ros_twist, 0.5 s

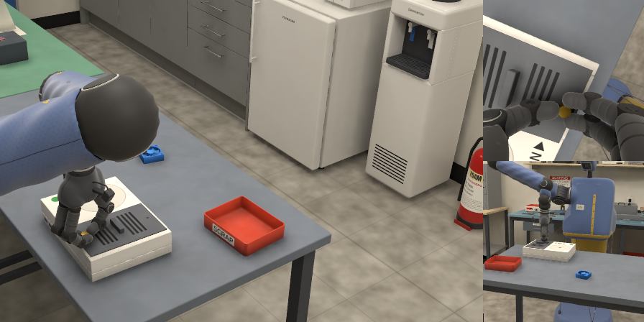R 547 -218 69, 0 0 -100, -96 -28 0, 3, tips 0 -17 158, 15 8 159, -15 11 160. Camera 14 -1387 1020, 55 66 -51, 79 -62 5

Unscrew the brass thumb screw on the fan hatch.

twist: {linear: {x: 0.000, y: 0.003, z: -0.002}, angular: {x: 0.00, y: 0.01, z: 1.77}}
gripper: {position: 0.000}
thumb: {thumb_x: 0.000, thumb_y: 0.000, thumb_z: 0.000}
index: {index_x: 0.000, index_y: 0.000, index_z: 0.000}
middle: {middle_x: 0.000, middle_y: 0.000, middle_z: 0.000}
